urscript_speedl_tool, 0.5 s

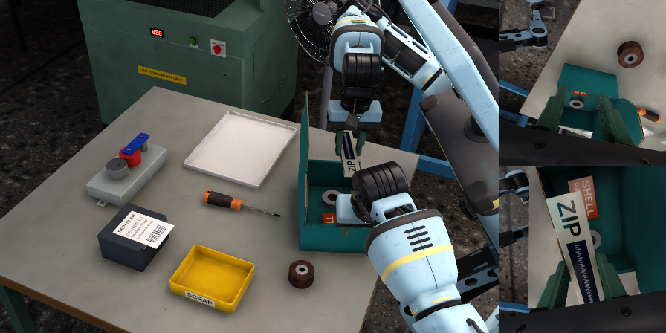R 233 751 975, 0 100 1, -100 0 2, 35. L 220 756 727, 4 91 42, -100 1 5, 40. Base. Camera 948, 0 64 77, 100 -1 0

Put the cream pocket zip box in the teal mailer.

speedl(in_tool([0.040, 0.028, 0.141, 0.01, 0.00, 0.07]), a=5) # right
rq_move(179) # right
speedl(in_tool([0.000, 0.000, 0.000, 0.00, 0.00, 0.00]), a=5) # left
rq_move(161) # left
set_base([0.000, 0.000, 0.000])
